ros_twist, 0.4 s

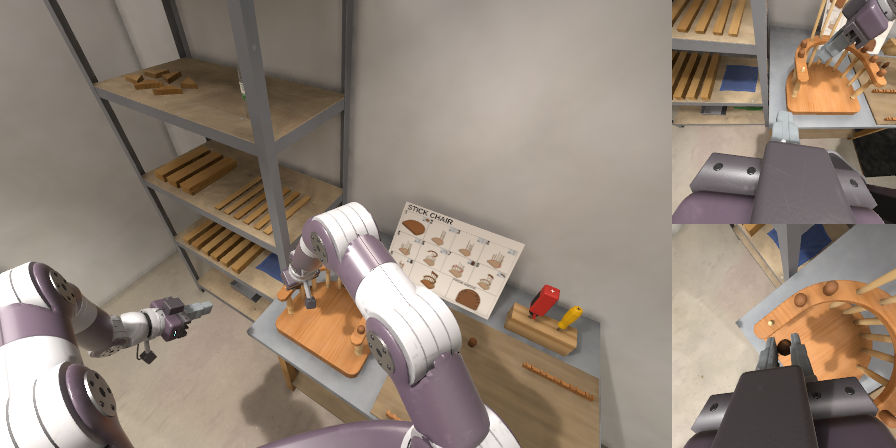R 574 -19 1027, 40 13 -91, 31 -95 0, 21. L 510 225 1074, 50 -65 -57, -81 -59 -3, 0. Base. Camera 24 -16 1778, 71 -16 -69, -22 -98 0

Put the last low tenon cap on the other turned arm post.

right_twist: {linear: {x: 0.071, y: 0.071, z: -0.051}, angular: {x: 0.01, y: -0.01, z: 0.09}}
right_gripper: {position: 0.000}
left_twist: {linear: {x: 0.000, y: 0.000, z: 0.000}, angular: {x: 0.00, y: 0.00, z: 0.00}}
left_gripper: {position: 0.000}
cmd_vel: {linear: {x: 0.000, y: 0.000}, angular: {z: 0.000}}
